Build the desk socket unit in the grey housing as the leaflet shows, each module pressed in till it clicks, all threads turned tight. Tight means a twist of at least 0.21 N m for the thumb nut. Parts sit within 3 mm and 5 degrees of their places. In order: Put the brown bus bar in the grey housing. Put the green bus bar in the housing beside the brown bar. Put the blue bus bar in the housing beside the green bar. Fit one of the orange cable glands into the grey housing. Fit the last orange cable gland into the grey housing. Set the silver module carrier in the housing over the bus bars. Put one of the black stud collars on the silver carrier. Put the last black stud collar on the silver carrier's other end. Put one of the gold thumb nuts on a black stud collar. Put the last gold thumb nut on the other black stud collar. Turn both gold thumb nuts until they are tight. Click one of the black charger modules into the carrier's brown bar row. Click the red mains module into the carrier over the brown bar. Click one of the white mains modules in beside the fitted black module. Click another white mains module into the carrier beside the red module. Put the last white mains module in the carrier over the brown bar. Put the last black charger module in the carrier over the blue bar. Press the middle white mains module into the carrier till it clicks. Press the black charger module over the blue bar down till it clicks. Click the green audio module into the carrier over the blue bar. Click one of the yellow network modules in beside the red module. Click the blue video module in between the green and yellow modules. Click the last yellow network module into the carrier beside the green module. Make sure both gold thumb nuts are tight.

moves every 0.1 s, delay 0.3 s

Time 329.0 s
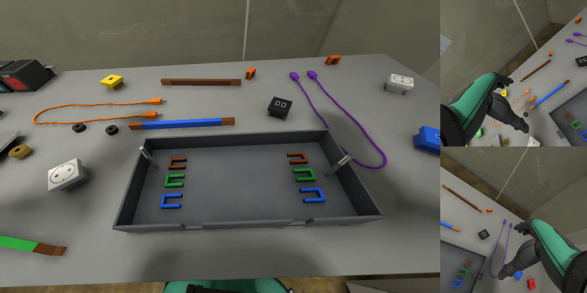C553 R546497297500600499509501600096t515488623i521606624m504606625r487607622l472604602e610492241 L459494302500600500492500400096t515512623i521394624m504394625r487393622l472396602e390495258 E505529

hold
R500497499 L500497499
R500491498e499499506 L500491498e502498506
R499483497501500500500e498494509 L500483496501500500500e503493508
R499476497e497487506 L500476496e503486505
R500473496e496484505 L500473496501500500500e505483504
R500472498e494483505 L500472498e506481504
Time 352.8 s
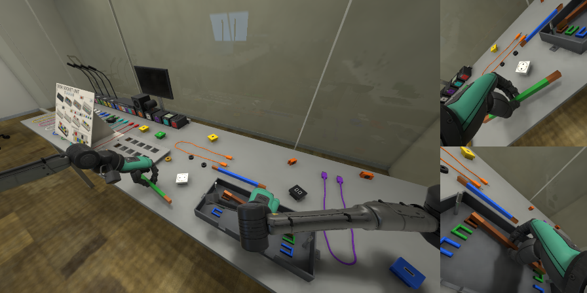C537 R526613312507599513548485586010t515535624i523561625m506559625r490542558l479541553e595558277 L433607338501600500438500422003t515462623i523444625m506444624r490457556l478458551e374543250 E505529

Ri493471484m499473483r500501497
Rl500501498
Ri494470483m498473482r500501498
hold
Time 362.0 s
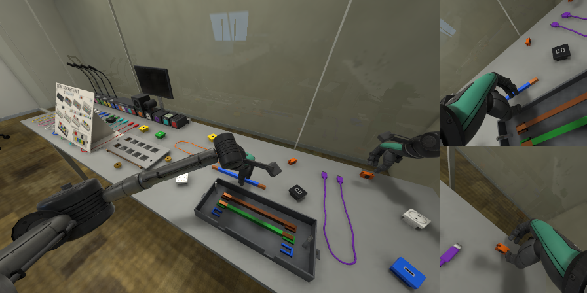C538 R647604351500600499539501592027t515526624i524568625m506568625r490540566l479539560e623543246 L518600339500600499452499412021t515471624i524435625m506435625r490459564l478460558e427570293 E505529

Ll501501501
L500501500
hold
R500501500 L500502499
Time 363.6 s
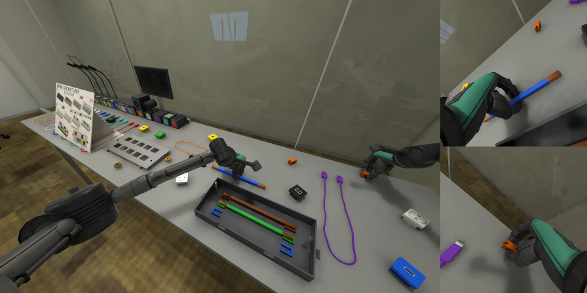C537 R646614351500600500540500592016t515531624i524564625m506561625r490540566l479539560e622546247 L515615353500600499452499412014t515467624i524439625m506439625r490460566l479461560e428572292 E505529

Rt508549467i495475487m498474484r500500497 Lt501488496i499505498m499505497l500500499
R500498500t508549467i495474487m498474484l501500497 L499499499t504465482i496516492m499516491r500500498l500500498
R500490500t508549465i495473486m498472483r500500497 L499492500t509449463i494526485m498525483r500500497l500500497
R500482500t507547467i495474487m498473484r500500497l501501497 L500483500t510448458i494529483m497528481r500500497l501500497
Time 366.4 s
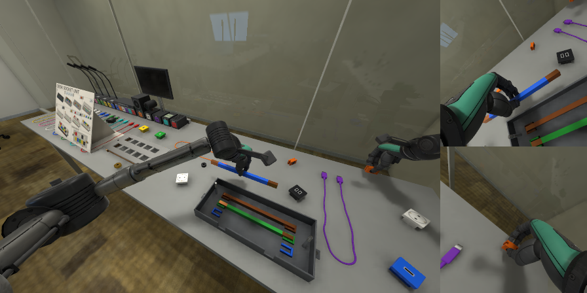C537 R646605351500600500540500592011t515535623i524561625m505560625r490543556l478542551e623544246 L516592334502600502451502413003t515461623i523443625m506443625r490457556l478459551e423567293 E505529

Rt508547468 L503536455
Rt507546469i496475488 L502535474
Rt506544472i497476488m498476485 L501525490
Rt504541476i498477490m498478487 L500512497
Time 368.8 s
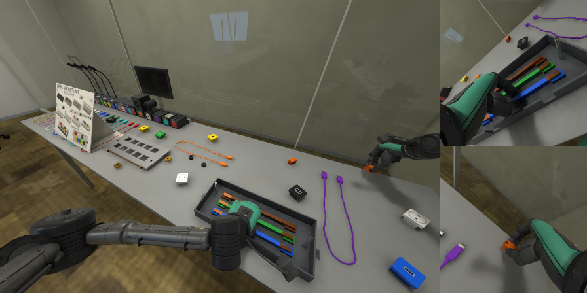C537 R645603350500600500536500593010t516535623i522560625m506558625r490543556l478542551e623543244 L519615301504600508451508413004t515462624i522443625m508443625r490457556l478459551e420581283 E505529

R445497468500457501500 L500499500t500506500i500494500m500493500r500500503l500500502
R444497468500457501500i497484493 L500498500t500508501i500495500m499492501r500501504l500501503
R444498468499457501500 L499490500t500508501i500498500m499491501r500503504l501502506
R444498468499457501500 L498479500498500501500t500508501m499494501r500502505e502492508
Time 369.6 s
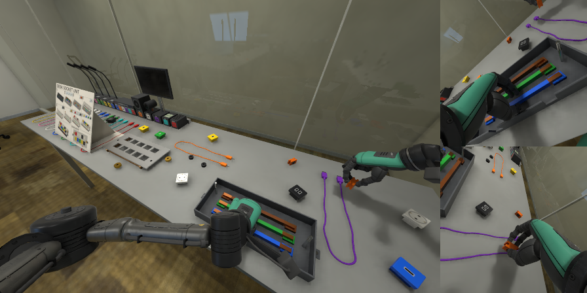C537 R604597327499600501435499576010t513535623i525560625m502558625r490543556l478542551e628540227 L519611301503600506451507413021t515471624i524436626m506433625r490460561l479461556e421580284 E505529

R443497469499457501500e496504522 L445468520498492501500e457478488
R443498468499457501500i496483493e495505527 L441475521498491501500e452478480
R444497468499457500500e492506531 L439480522499491501500
R444498468499457500500e489509536 L438485522499491501500
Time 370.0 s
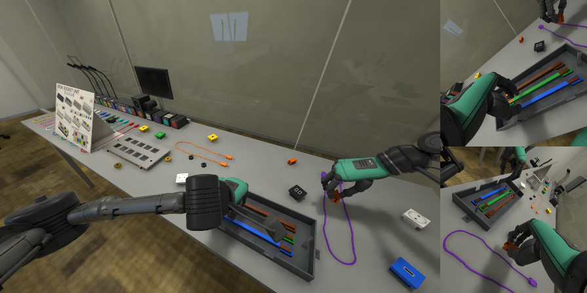C537 R581595314499600500403499526010t513535623i525560625m502558625r490543556l478542551e627541230 L506593306501600502457503410020t515471624i524437626m506436625r490460565l479461559e413571286 E505529

R444497469499457500500e485509541 L437488522500491501500t500506500i500494500m500494500
R444498468499458500500e480510545 L437490522500491500500t500511500i500488500m500488500
R445501469499459500500i496482492m503480489e474511548 L437492522500491500500t500511500i500488500m500488500
R446507470499460500500e467513550 L437495522500490500500
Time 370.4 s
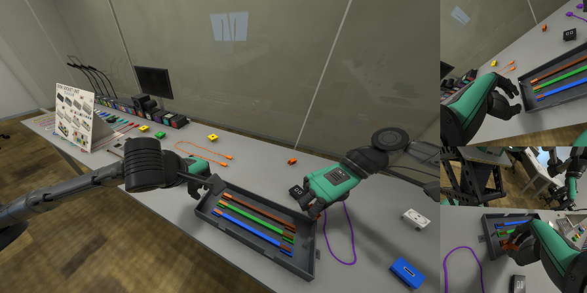C537 R559594301499600499406499466010t513535623i524560625m502558625r490543556l478542551e624543242 L482584314500600501469501405019t515470624i524437626m506437625r490460566l479460559e393562276 E505529

R456514475499467500500e468513541 L439503522500491500500
R472520483499479500500e477512525 L443514521500491500500
R488519492500490500500 L457523515500493500500t500501500
R497510498t505536481i497483493m500481489 L477527508
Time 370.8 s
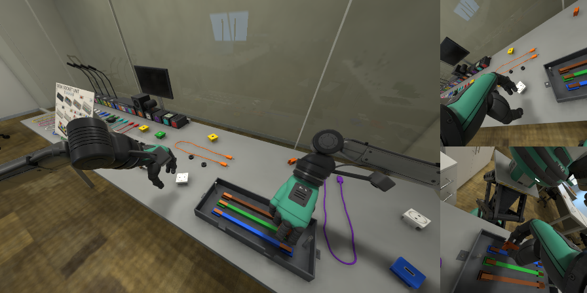C537 R537595288500600498441498420010t514535623i523560625m505559625r490543556l478542551e614547261 L456581323500600501481501402042t515481624i524424626m506424625r490460566l479460559e377547257 E505529

R500503500500499501500 L492523503
hold
Rt505537480i498481492m502480489 L500503500
Rt506539479i498480491m502479488
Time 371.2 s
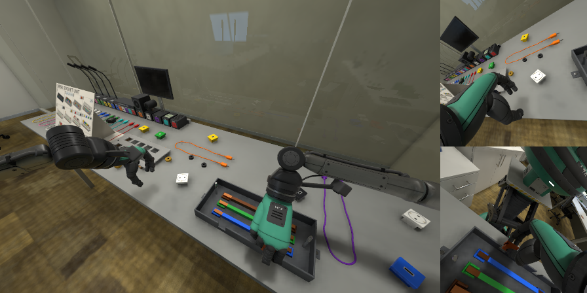C537 R529602283500600498458498409010t514535623i523560625m504559625r490543556l478542551e608551268 L438589330501600500490501400044t515482624i524424626m506424625r490460566l479460559e373538246 E505529

hold
Rt505538479i495482492m500480488
Rt505536481i495484493m498481489
Rt504534483i496485494m499482490
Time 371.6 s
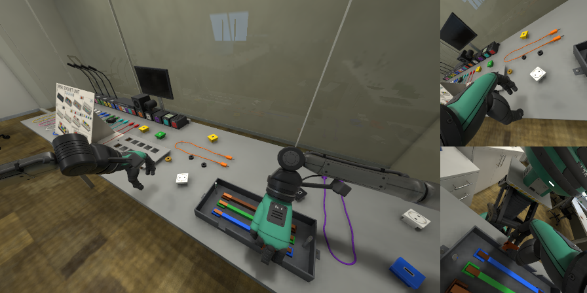C537 R529602283500600498459498409010t514535623i525559624m505559625r490543556l478542551e608551268 L437592330500600501491501400044t515482624i524424626m506424625r490460566l479460559e373539246 E505529

Rt505534483m499481490 L501499500
Rm495482490
Rt506532484i497486494
R500500501t507533484m502481490 L500500500
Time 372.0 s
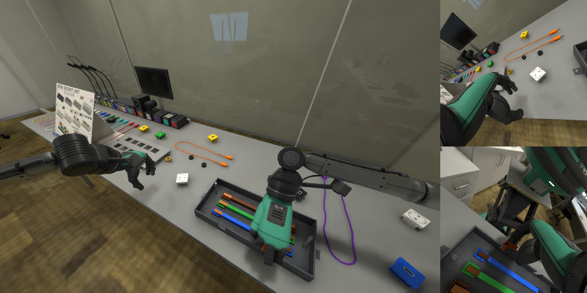C537 R529602283500600498458498409010t514535623i524559624m510560625r490543556l478542551e608551268 L437592330500600501490501400044t515482624i524424626m506424625r490460566l479460559e373539246 E505529

R501500500499502499500t507536481i497483492m502479488
R502500499496508498500t507538479i496481492m503479488
R504501499494514497500t505540478i496480491m503479488
R504505499495511497500t505539478m500479488
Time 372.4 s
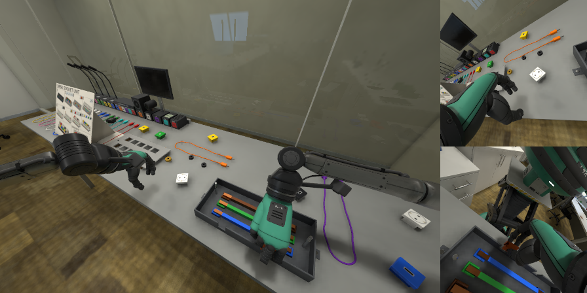C537 R529602284500600498458498409010t514535623i524560625m502559625r490543556l478542551e608551268 L438592330500600501490501400044t515482624i524424626m506424625r490460566l479460559e373539246 E505529

R503511499t504539479m500480489
R500513499
R500514500500500500500t503538480i496482492
R500518501t505538479m500481490
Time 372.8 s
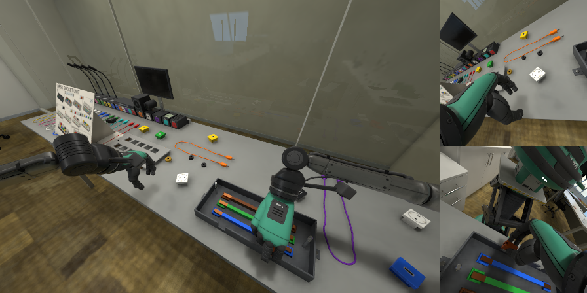C537 R530603283503600491446494416010t516535623i524560625m505559625r490543556l478542551e609552266 L438592330500600501490501400044t515482624i524424626m506424625r490460566l479460559e373539246 E505529

R500520501t505539478i496482492m500481490
R500517501t506542475i497480491m500479489
Rt506545472i497478490m499478488
Rt506547468i497476488m498476486
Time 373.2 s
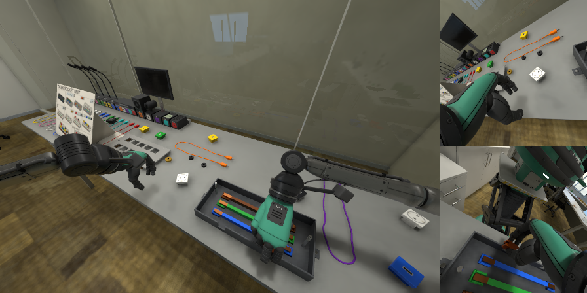C537 R530605283503600491446494416009t516535623i523559624m505558624r490543556l478542551e609553267 L438592330500600501490501400044t515483624i524424626m506424625r490460566l479460559e373539247 E505529

hold
R502509499t505544473i493480491m498478488
R502505499t504542475m498478488
R501499499t505541476i497480491m498479489
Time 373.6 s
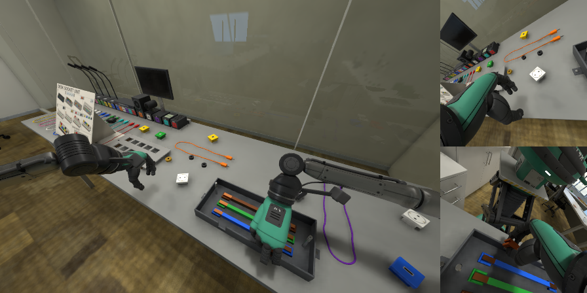C537 R530607284503600490446493416009t518535623i527559624m507559624r490543556l478542551e609554267 L438592330501600501490501400044t515483624i524424626m506424625r490460566l479460559e373539246 E505529

R500490500t504540477
R500485500
R500485500t500539479i496480492m499481490e502491501
R500487499t499536481i495482493m499483491
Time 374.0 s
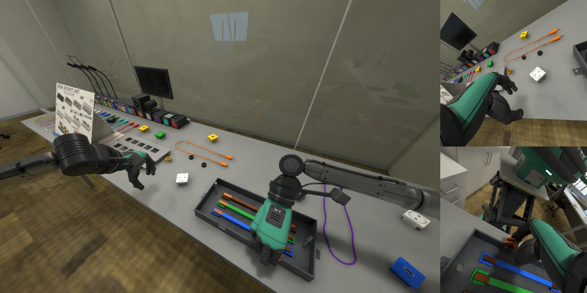C537 R530607283503599490446493416009t518536623i521561625m505558624r490543556l478542551e608554266 L438592330500600501490501400044t515483624i524424626m506424625r490460566l479460559e373539246 E505529

R500492500t499534482i495483493m499484491
R500496500t498532484i496484493m499485492
Rt498531485
Rt499534482i498482492m499484491
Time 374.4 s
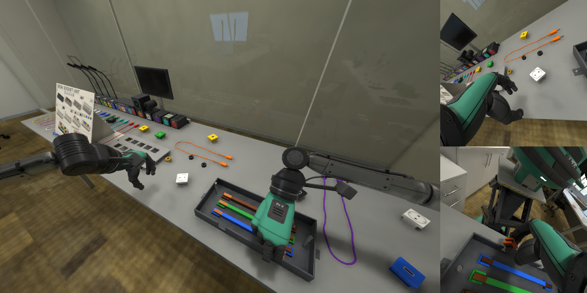C537 R530602283503600491446494416009t520535623i524560625m506558625r490543556l478542551e609551266 L438592330500600501490501400044t515483624i524424626m506424625r490460566l479460559e373539246 E505529

R500500500501500501500t500538479i498479491m500481490
R500501500504498506500t501540477i498478490m500480489
R500502499507496511500t501542474i498476489m500479488
R501503499509495514500t501543473i500475488
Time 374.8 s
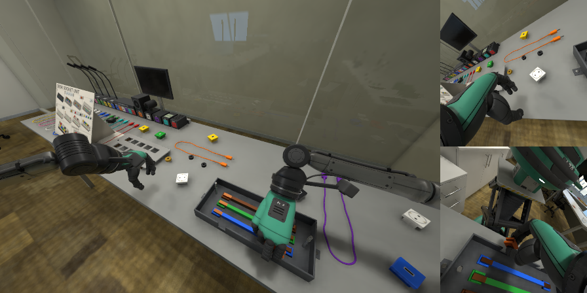C537 R530601283503599490446493416009t519535623i522561625m505558624r490543556l478542551e609551266 L438592330500600501490501400044t515483624i524424626m506424625r490460566l479460559e373539246 E505529

R501503499510494514500m499479488
R501503499510494514500t501542475i494478490
R500503500510495515500t502539478i494481491m500480489
R501503500510495515500t501536481i495483492m500482490
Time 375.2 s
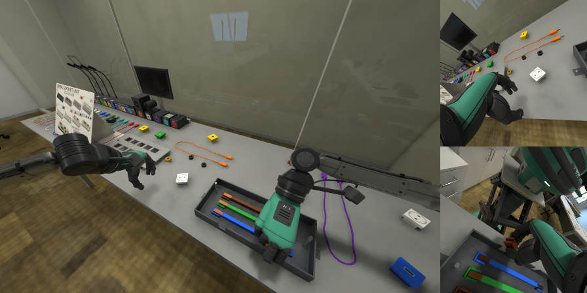C537 R530601283490600499450494413009t518535623i526560625m505558625r490543556l478542551e613552262 L438592330500600501490501400044t515483624i524424626m506424625r490460566l479460559e373539246 E505529

R501503499510494514500t500533484i496484493m500484491
R501504499510494514500t500532485m500484492
R500504499509495513500
R501502500506497509500t501533484
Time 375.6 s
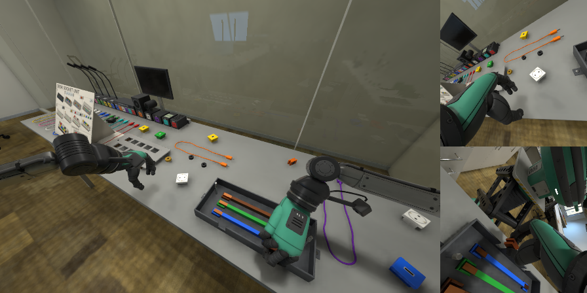C537 R529602284470595511458497409010t516535623i523560625m506559625r490543556l478542551e618552253 L438592330501600501490501400044t515483624i524424626m506424625r490460566l479460559e373539246 E505529

Rt502534483
R500500500t503535482m496483491
Rt504536481i498484493m496482490
Rt504537480i498483493m498481490
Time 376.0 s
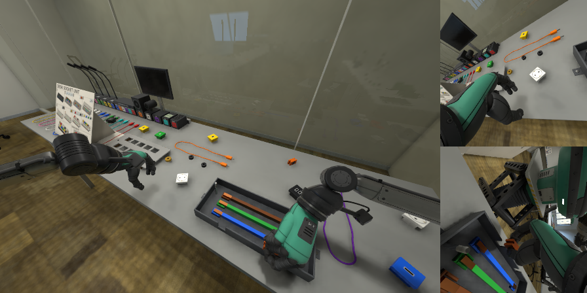C537 R529603284453586520464502407010t515534624i522559624m509559625r490543556l478542551e621552246 L438592330500600501490501400044t515483624i524424626m506424625r490460566l479460559e373539246 E505529

Rt506542476i498479491m502478488
R500502499498504500500t507547469i497475488m504476485
R501506498495510501500
R502506497494512502500t504545471i495477488m499477486
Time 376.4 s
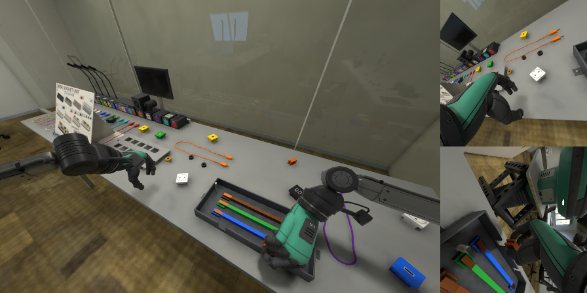C537 R529604284452586520464502407010t515535623i522560624m500558624r490543556l478542551e621552246 L438592330500600501490501400044t515483624i524424626m506424625r490460566l479460559e373539246 E505529

Rt503542475i495479490m499479488
R500501499t502539478i495481491m499480489
Rt502536481i497482492m499482490
R500500500
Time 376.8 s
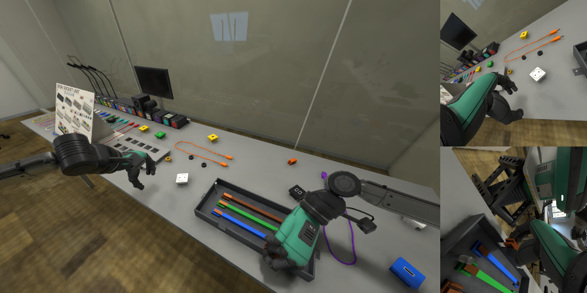C537 R529605283453586520455497411009t517535623i525559624m506559625r490543556l478542551e622552243 L438592330500600501490501400044t515483624i524424626m506424625r490460566l479460559e373539246 E505529

Rt502532484i498483493m502483491
Rt501529487i497486494m503485492
Rt500526489i497487495m503486493
Rt500524490i498488496m501488494
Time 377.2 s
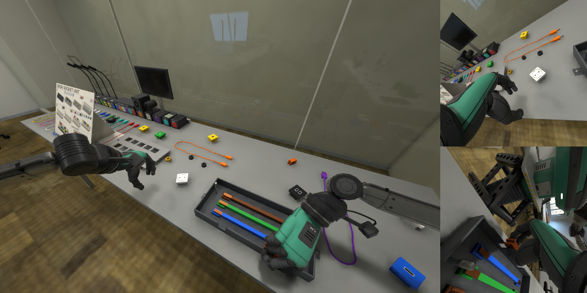C537 R529606283453586520453496412010t516535623i524560624m502558625r490543556l478542551e622552243 L438592330500600501490501400044t515483624i524424626m506424625r490460566l479460559e373539246 E505529

Rt500523491i498489496m500490495
Rt500522492i498490497m499490496
Rt499521492
Rt500520492i499491497m499491496
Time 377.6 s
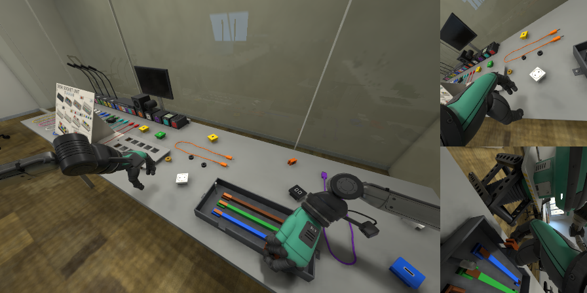C537 R529606283453586520453496412010t516534624i523560624m507559625r490543556l478542551e622552243 L438592330500600501490501400044t515483624i524424626m506424625r490460566l479460559e373539246 E505529

hold
Rm500490495
hold
hold
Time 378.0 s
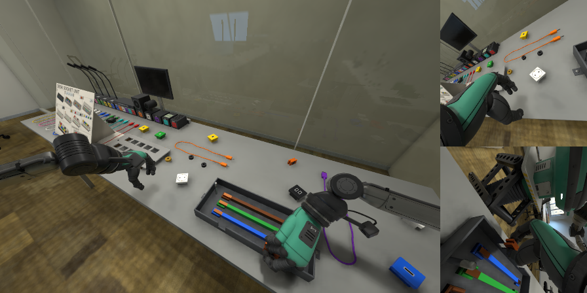C537 R529606283453586520453496412011t515534624i522560625m506559625r490543556l478542551e622552243 L438592330500600501490501400044t515483624i524424626m506424625r490460566l479460559e373539246 E505529

R500501500499499499500
R500502501498498499500
R500503501
R500503500
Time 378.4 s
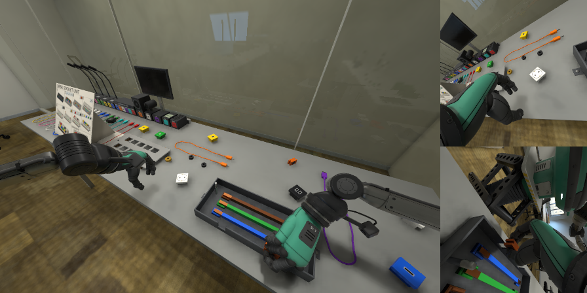C537 R529606283453586520453496412011t515534624i523560625m507560625r490543556l478542551e622552243 L438592330500600501490501400044t515483624i524424626m506424625r490460566l479460559e373539246 E505529

R500504499t502519493
R500503500
R500502500
hold
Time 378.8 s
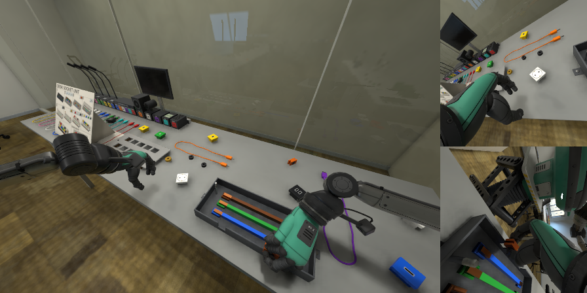C537 R529607283454587518455494411011t515534624i523560625m507560625r490543556l478542551e622553244 L438592330500600501490501400044t515483624i524424626m506424625r490460566l479460559e373539246 E505529

hold
hold
R500503500
R500506500501499500500
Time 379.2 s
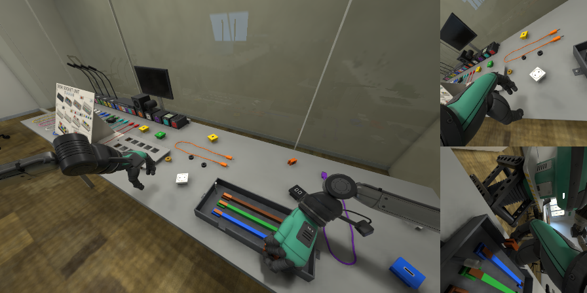C537 R529608283454587518455494411011t516534624i523560625m507559625r490543556l478542551e621554244 L438592330500600501490501400044t515483624i524424626m506424625r490460566l479460559e373539246 E505529

R500508500
R500508500e500499502
R500507500
R500507500
hold
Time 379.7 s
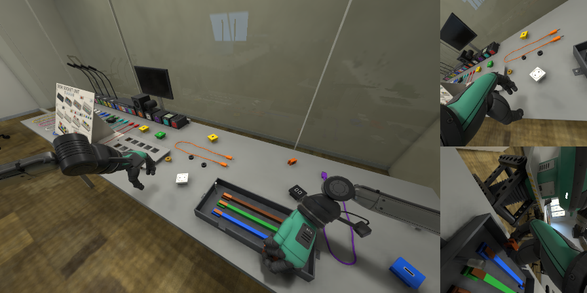C537 R529610283454587518456495411011t516534624i523560625m507559625r490543556l478542551e621554244 L438592330500600501490501400044t515483624i524424626m506424625r490460566l479460559e373539246 E505529

hold
Rt503519493m499491496
hold
Rt502515495i499493498m499493497
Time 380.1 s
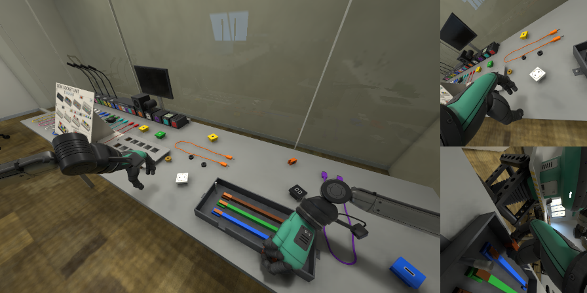C537 R529612283454587518456495411011t516534624i523560625m507559625r490543556l478542551e621554245 L438591330500600501490501400044t515483624i524424626m506424625r490460566l479460559e373539246 E505529

Rt501505498i500498499m500498499
R500501500t500499500i500501500m500501500
Rt500499500i500501500
R500500500t500499500i500502500m500502500
Rt500498500i500502500m500502500
Rt500496500i500505500m500505500r500499501l500499501
R500498500t500496500r500497503l501498503
R500495500r500498506l500498505
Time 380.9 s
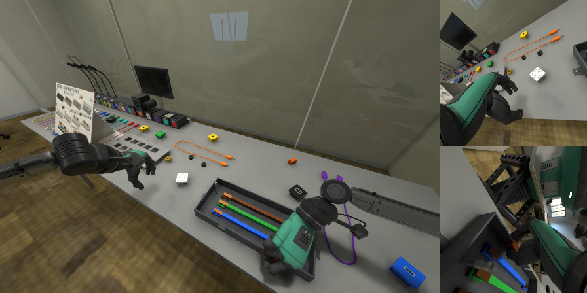C538 R529612283454587518456495411015t516532624i523562625m507561625r490543556l478542551e621554245 L438592330500600501490501400044t515483624i524424626m506424625r490460566l479460559e373539246 E505529

R501483500t499498500m499502500l500499503
R501469501500501500500t499498500i500501500m499502500r500500503l500500502
R504454508500506498500r500500502l501500502
R509446518498514497500r500500502
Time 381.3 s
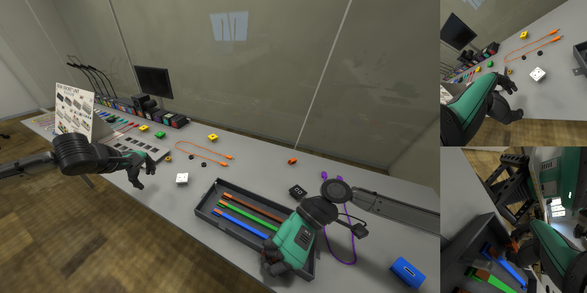C538 R529611283454587518456495411024t516528624i523566625m507566625r490540559l479540554e621554245 L438592330500600501490501400044t515483624i524424626m506424625r490460566l479460559e373539246 E505529

R517450532497524496500r500500502
R524461544495533495500r500500502l500500502
R528476553494539494500r500500502e503486497
R530489557493541494500r500500502l500500502
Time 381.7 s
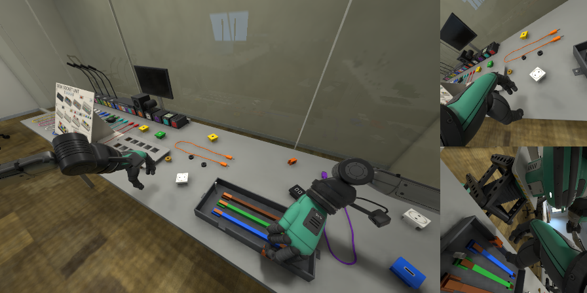C537 R531595287458588522448496415027t515526624i523567625m506568625r490540563l479539557e623549243 L438592330500600501490501400044t515483624i524424626m506424625r490460566l479460559e373539246 E505529

R531499558492542495500
R531505558492542496500
R531510559492542497500
R531513560491542499500e493500517
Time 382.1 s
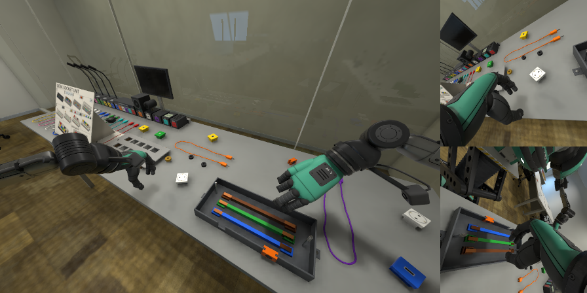C538 R543584307479593530413496452027t515526624i523567625m506568625r490540565l478539559e624543242 L438591330500600501490501400044t515483624i524424626m506424625r490460566l479460559e373539246 E505529

R532515560491543500500
R533515560491543501500
R533516560492542503500
R533516559493542504500
